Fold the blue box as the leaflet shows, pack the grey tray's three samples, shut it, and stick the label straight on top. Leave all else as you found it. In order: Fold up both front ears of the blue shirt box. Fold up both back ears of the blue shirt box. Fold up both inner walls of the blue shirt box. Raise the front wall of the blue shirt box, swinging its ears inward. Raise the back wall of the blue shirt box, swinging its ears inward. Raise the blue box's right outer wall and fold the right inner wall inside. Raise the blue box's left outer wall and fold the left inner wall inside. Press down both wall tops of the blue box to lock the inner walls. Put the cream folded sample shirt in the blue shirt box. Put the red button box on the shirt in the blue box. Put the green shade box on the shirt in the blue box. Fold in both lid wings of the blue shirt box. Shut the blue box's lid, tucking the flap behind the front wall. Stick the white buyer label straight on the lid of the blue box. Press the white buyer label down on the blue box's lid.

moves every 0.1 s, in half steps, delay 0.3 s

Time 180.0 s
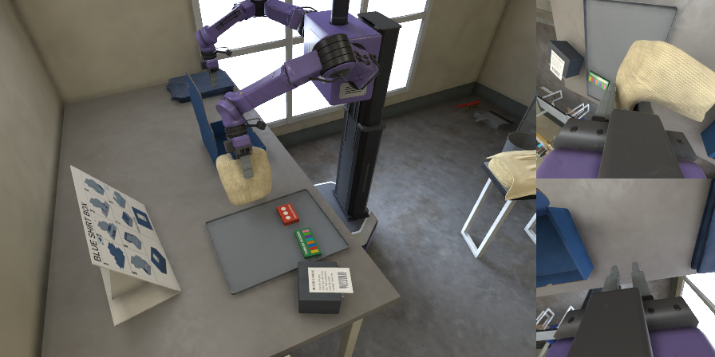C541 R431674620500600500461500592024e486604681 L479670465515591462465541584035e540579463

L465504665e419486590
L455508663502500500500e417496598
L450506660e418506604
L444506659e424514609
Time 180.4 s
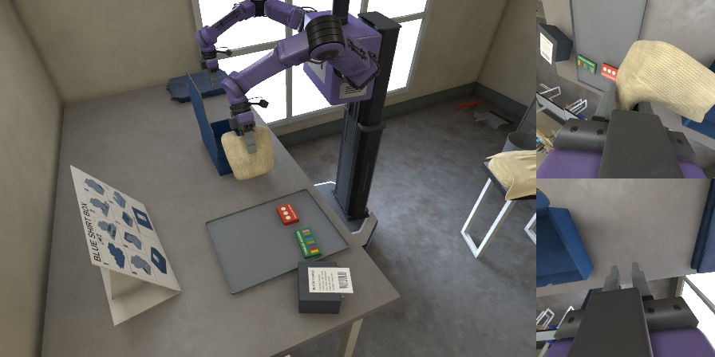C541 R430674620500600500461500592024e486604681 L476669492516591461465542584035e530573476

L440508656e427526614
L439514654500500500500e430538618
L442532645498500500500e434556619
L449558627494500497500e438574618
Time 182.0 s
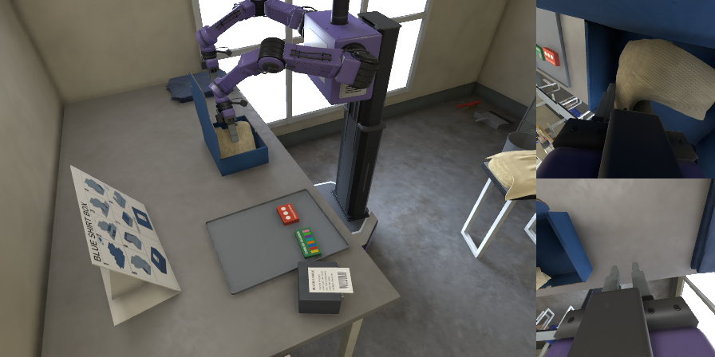C541 R431674621500600500461500592024e486604681 L457702542518589458466546582035e500604522

L503526505610500544500
L504518501599500540500
L502512498567500527500
L500504498
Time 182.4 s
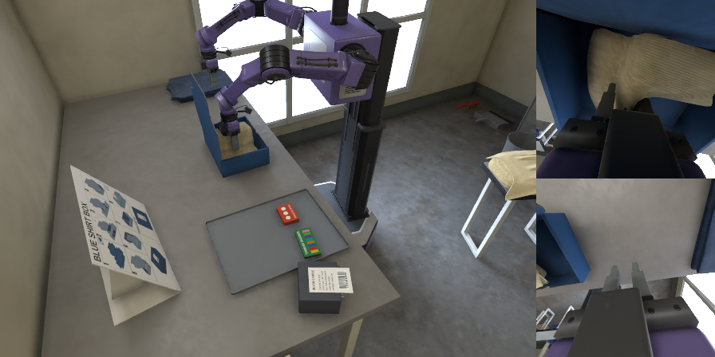C541 R430674620500600500461500592024e486604681 L456709543497600509462490592036e505601492

L498500500513500506500
L500498502
hold
L500500500500500500500
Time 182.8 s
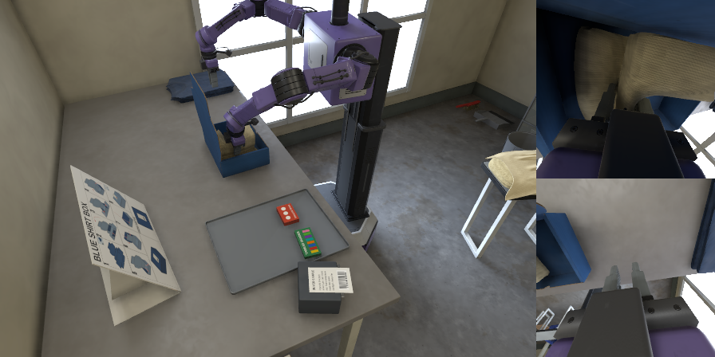C541 R430674620500600500461500592024e486604681 L456710543485591537465460584036e512608476

L500498500500500500540
L494494513500500500540
L490488525500500500540e492498513
L489488531498500500520e487500520
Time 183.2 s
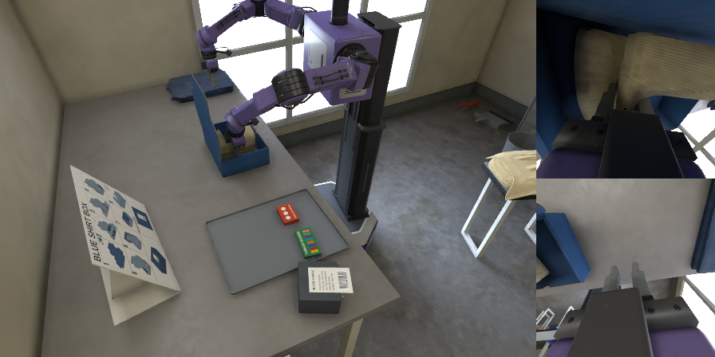C541 R431674620500600500461500592024e486604681 L456710543485591538465459584047e512608476

L490488527e489500516
L493486519e494498509
L496480510e499488504
L507458509498500498500
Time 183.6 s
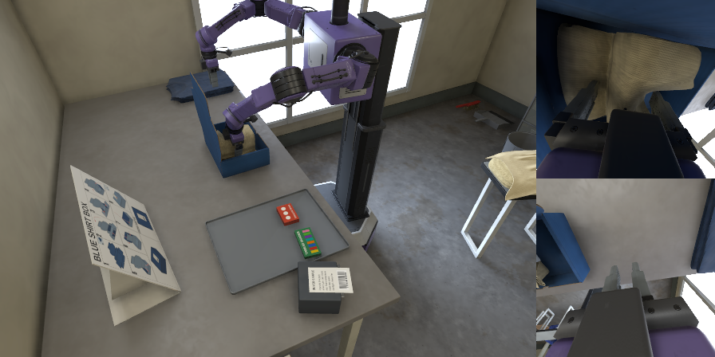C541 R430674620500600500461500592024e486604681 L454708547485592537465460585094e510608478

L514436512494500497500
L514444512
L509468508
L504492503
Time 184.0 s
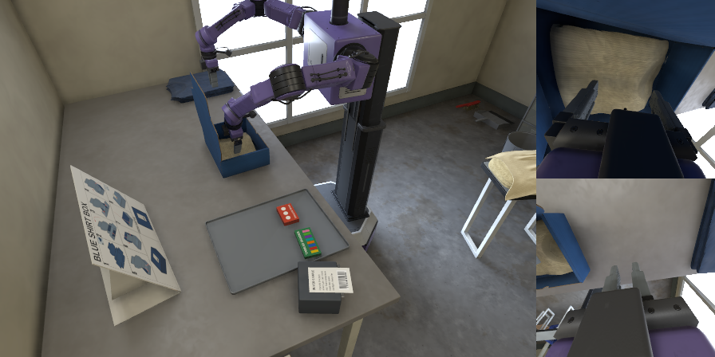C541 R430674620500600500461500592024e486604681 L455702549485592536464461585094e510603479

hold
hold
L521470461493526503472
L539444421487554506500e556488428
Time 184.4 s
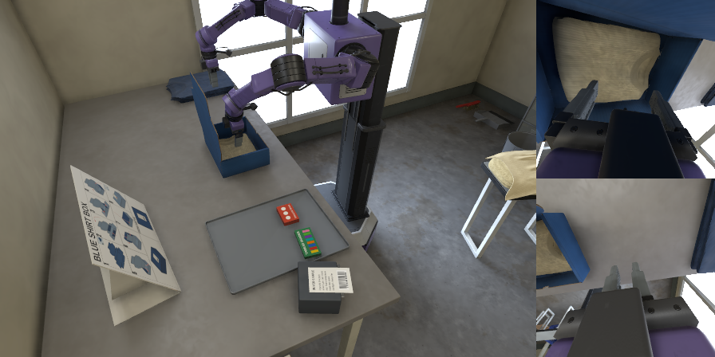C541 R430674620500600500461500592024e486604681 L456698550486593535464463586094e511599480

L560440378482576509500e583494398
L572460358480582509500e594504398
L578484346481582507500e599512405
L578496344481580507500e603514415
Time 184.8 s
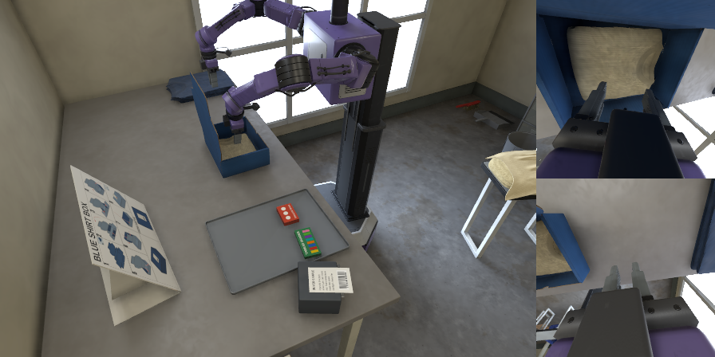C541 R430674621500600500461500592024e486604681 L461691540491594532486467593066e518598471

L580502345481580507500e608518424
L580504345479578507500e610524433
L580506345481578507500
L580512343481576507500
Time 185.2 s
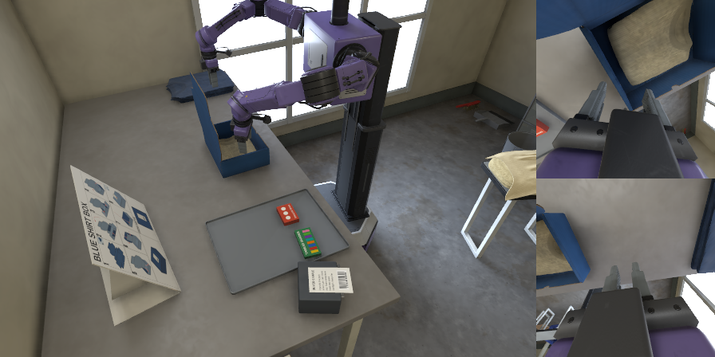C541 R430674620500600500461500592024e486604681 L474690514499597524532478592066e535600456

L582524347481572507500
L583534351483566505500
L584548358483560505500
L584556360485554504500
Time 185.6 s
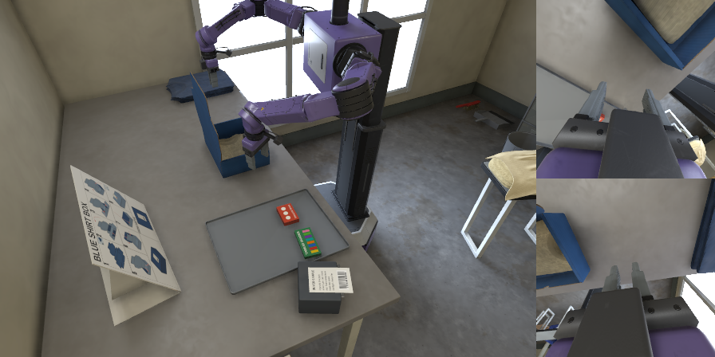C541 R431674620500600500461500592024e486604681 L487691489502599513569489571066e556606446

L585562362485552506500
L580560369487548504500
L559544408489534502500
L532524451494518501500
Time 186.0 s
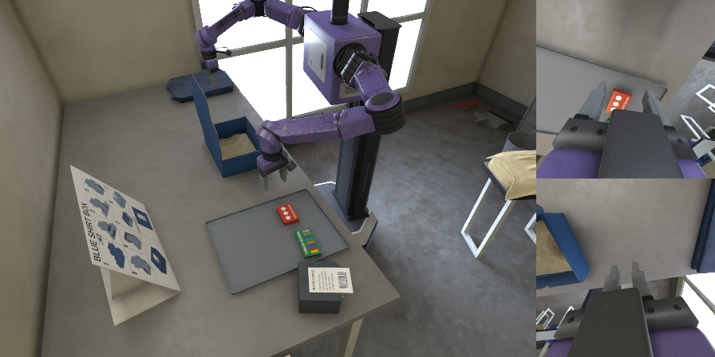C541 R431674620500600500461500592024e486604681 L501699465501600504589497546066e577616444

hold
L503502496498502500500
hold
hold
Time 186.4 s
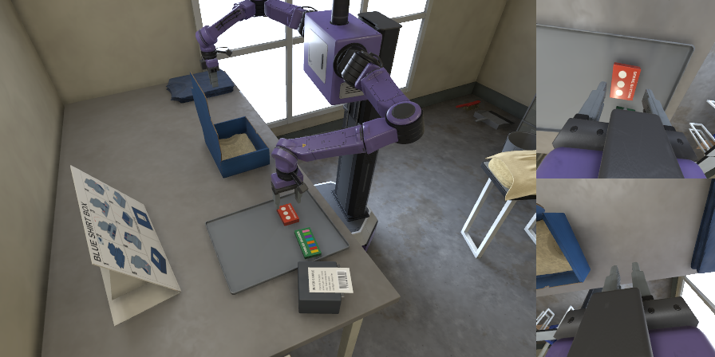C541 R431674620500600500461500592024e486604681 L508705453500600500595500532066e587622446

L499534494
L498566489500498500500
L498578489
L499564494
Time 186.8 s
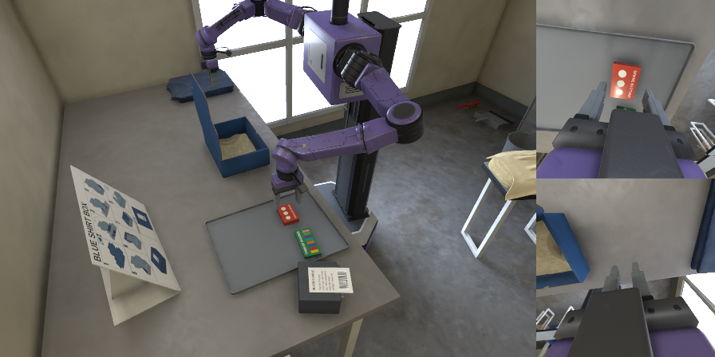C541 R431674620500600500461500592024e486604681 L508706453500600500595500531066e587622446

L500536498
hold
hold
L500500500
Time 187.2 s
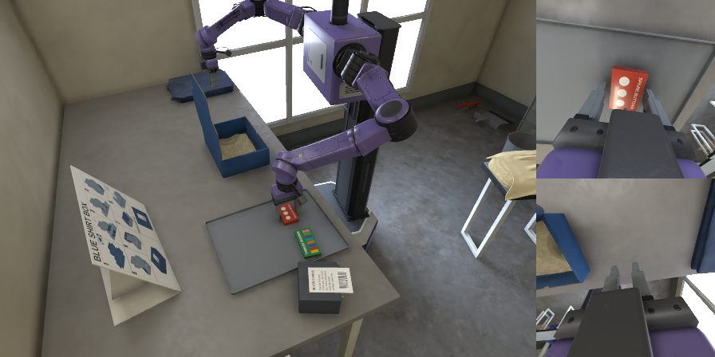C541 R430674620500600500461500592024e486604681 L508717452501600500595499532066e579619444

hold
L500500500500500500495
L500500500
L500500500500500500495
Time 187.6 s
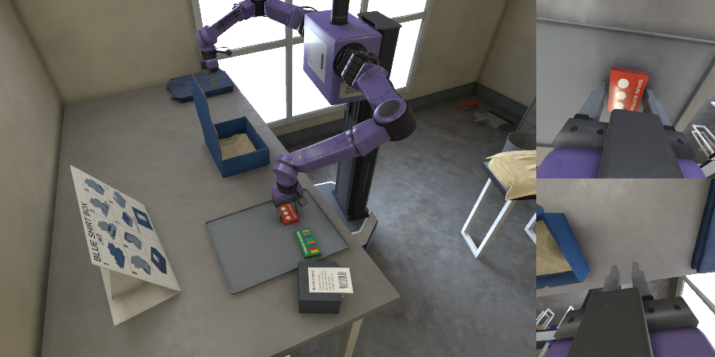C541 R430674620500600500461500592024e486604681 L508718452500600500595500532066e579619444

L500500500
L500500500500500500495
hold
L500500500500500500495
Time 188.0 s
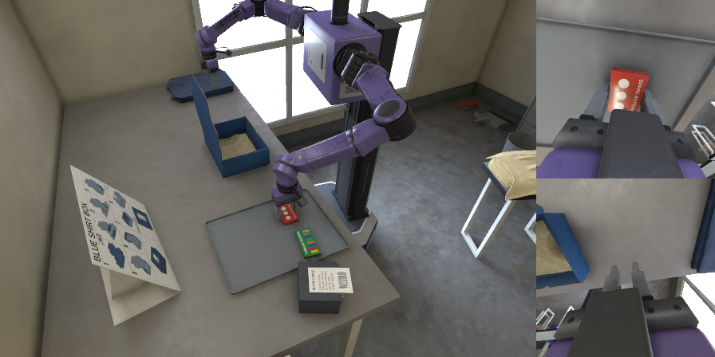C541 R431674620500600500461500592024e486604681 L508718452500600500595500532057e579619444

hold
L500498500500500500495
L500486500
L500470500
L500440502
L500422500
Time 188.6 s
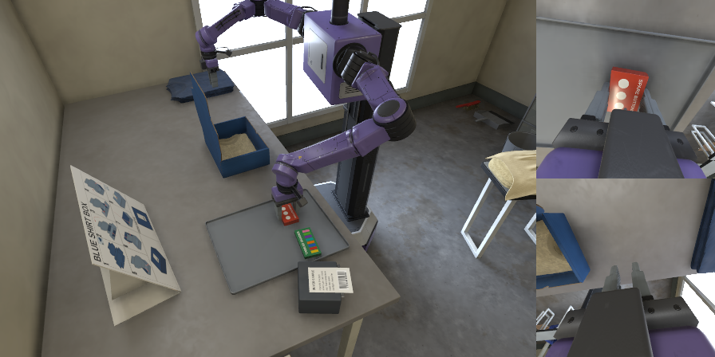C541 R430674620500600500461500592024e486604681 L508718452500600500595500532054e579619444

L502434500
L502464500
hold
L498498500
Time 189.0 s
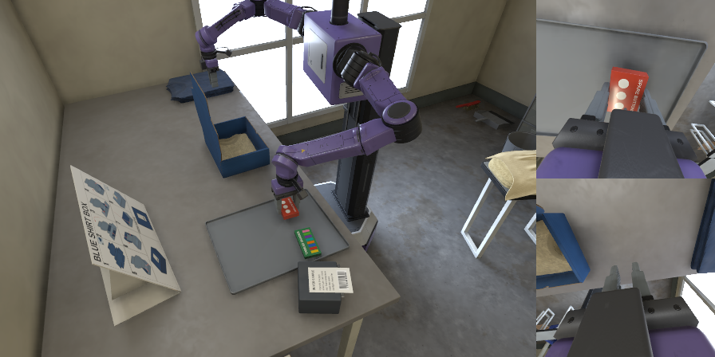C541 R431674620500600500461500592024e486604681 L508707452500600500595500532054e587622446

hold
L497492506
L485454530
L467418564500498500500
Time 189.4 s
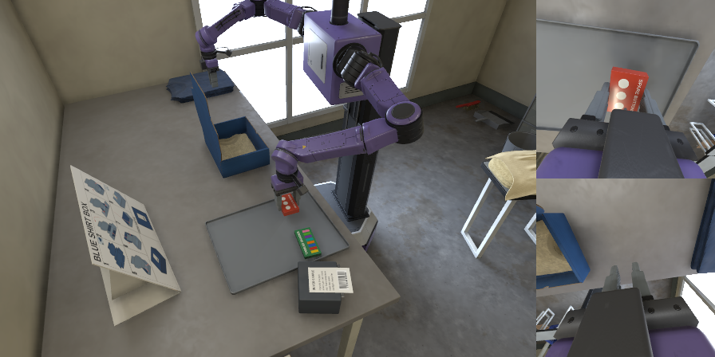C541 R430674620500600500461500592024e486604681 L508705452500600500595500532054e587623446

L442416606
L425444638500496500500e381430487
L414476658e340416498
L408492665500496500500e319424519
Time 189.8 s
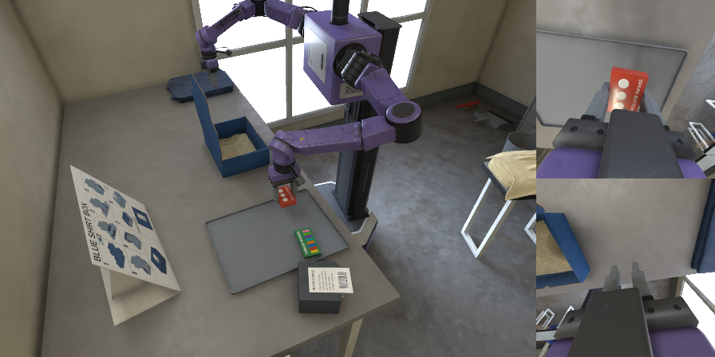C541 R431673620500600500461500592024e486604681 L504695460500600500594500533054e583620445

L408498667
L410498670502496500500
L411498672
L413498672e340474598
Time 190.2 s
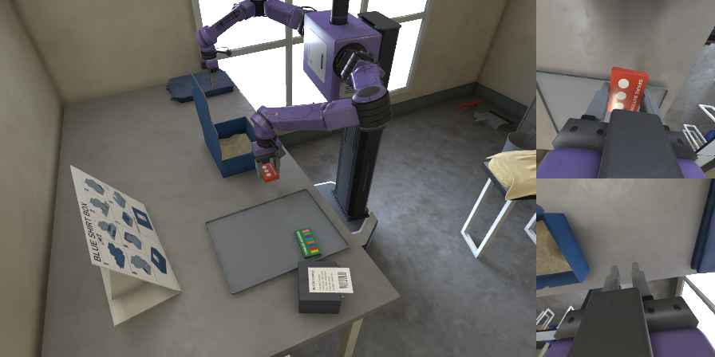C541 R430674620500600500461500592024e486604681 L489692486501600498594500535054e555606447

L415500673502498502500e357486608
L417500673502496502500e372500617
L419502673e384506629
L421504676e396516639
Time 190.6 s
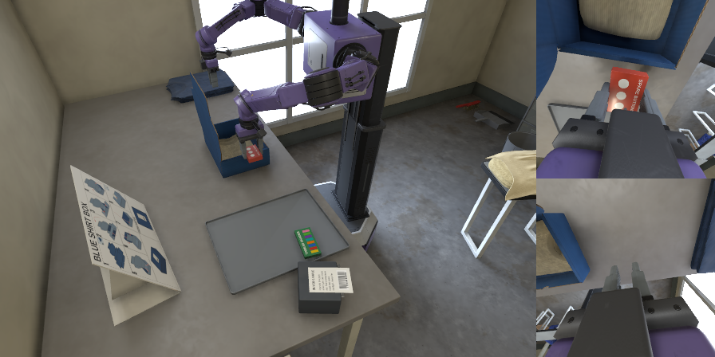C541 R430674620500600500461500592024e486604681 L474692515501600499593499536054e526600462

L423514674502498502500e409532647
L426532666
L442580630
L462620587e464592599
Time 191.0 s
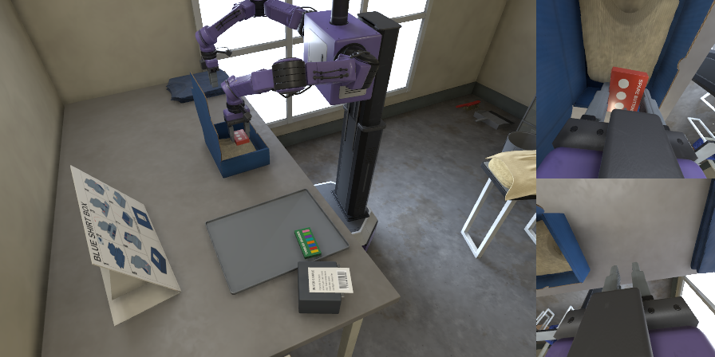C541 R430674620500600500461500592024e486604681 L461693544501600499593499538054e507602485

L481620542
L492586515
L496544501
hold
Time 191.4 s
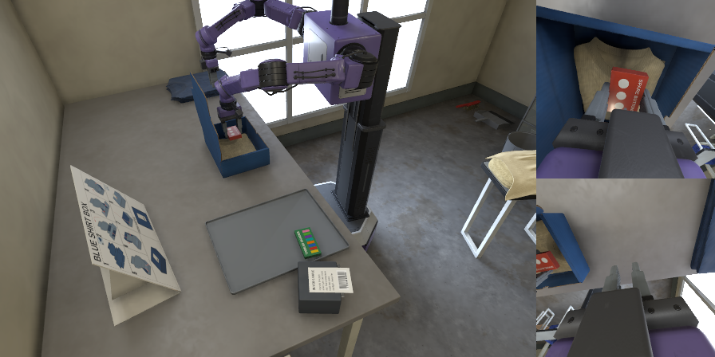C541 R430674620500600500461500592024e486604681 L453708562501600499592499538054e500615504

hold
hold
hold
L500502500500498500512
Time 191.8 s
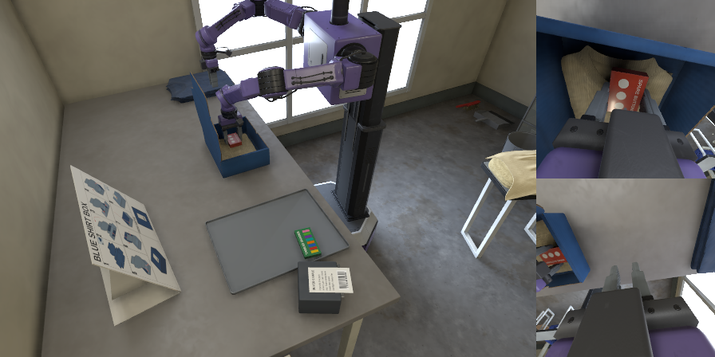C541 R431674620500600500461500592024e486604681 L453713562500600499592500538054e499618506

hold
hold
hold
L498498500
